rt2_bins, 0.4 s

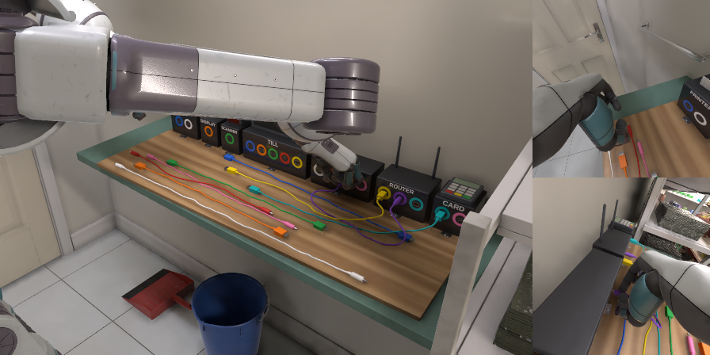R 752 -294 55, 26 -2 -96, 1 -100 2, 0, tips 23 44 133, 28 67 136, 9 56 79. L 558 330 150, 28 4 -96, 9 -100 -2, 11, tips 24 -36 133, 26 -81 135, 8 -54 93. Base. Camera -223 -839 730, 66 55 -51, 64 -77 0

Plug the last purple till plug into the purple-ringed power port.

0 138 128 128 128 128 128 255 128 130 126 129 126 126 128 128 128 128 128 128 128 128 128 231 128 128 128 128 128 128 128 128 128 128 128 128
